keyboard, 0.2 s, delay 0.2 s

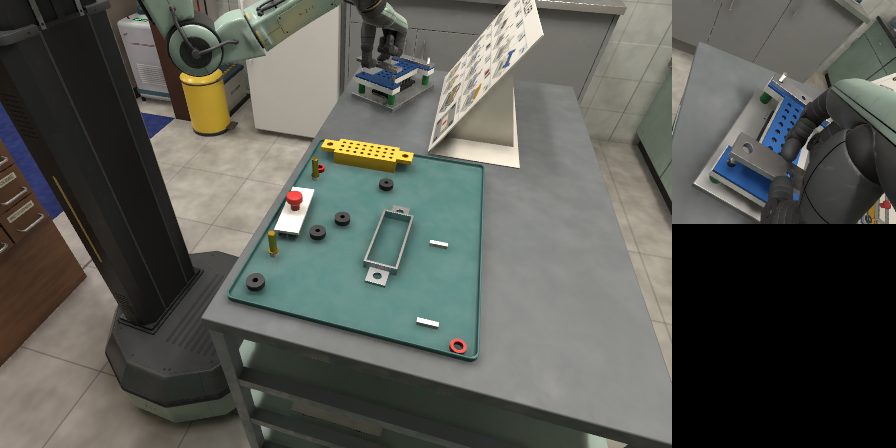R 109 393 1008, 0 100 1, 67 0 75, 8, tips 23 37 129, 26 74 131, 8 54 76, -13 51 67. Camera 1370, 1 68 74, 100 -1 0

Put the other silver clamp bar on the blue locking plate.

> x8
